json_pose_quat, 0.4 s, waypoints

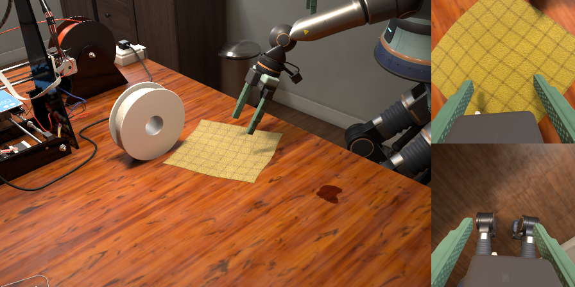R 408 51 979, 0 0 -100, 0 -100 0, 80. L 625 482 831, 43 18 -88, 38 -92 -1, 80. Camera 641 1621 1475, 4 -85 -53, -100 -3 -4
{"right": {"position": [0.408, 0.051, 0.979], "rotation": [0.000, -1.000, 0.000, 0.000], "gripper": 0.080}, "left": {"position": [0.625, 0.482, 0.831], "rotation": [0.050, -0.952, -0.189, -0.235], "gripper": 0.080}}

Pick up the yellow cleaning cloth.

{"left": {"position": [0.624, 0.482, 0.822]}}
